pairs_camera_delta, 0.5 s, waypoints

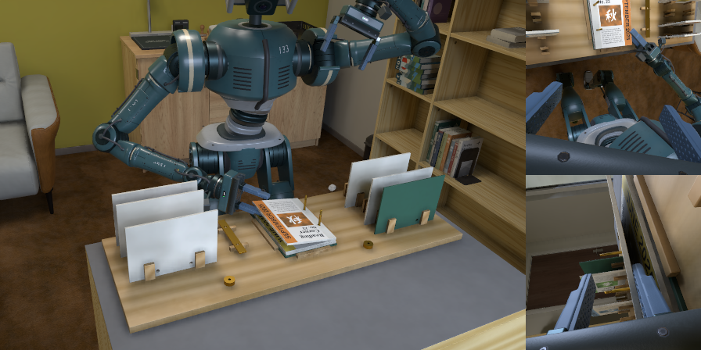R 0 79 1337, 91 33 -26, -20 89 41, 42. L 217 -318 1321, -41 89 22, -89 -34 -29, 110. Base. Camera 1609, 6 -88 -48

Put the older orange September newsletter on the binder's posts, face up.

R: position x=-19 y=-8 z=+2 rotation rx=+2.5 ry=+2.7 rz=-4.6 grip=+13
